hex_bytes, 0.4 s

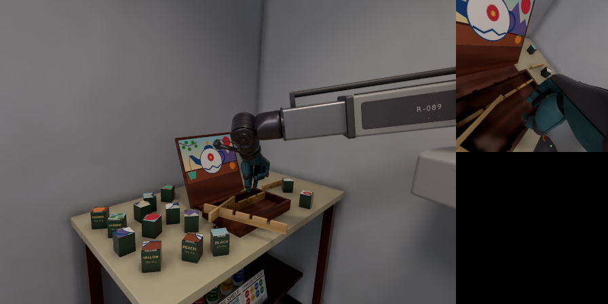R 83 283 763, 3 100 0, 41 -1 91, 21, tips 15 29 122, 24 65 123, 6 66 123, -9 31 78, -18 32 70. Base. Camera 390, 1 22 98, 100 -4 0

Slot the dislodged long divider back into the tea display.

94043782081C83F870C6F800800800800800800800800800800800800800800800800800800
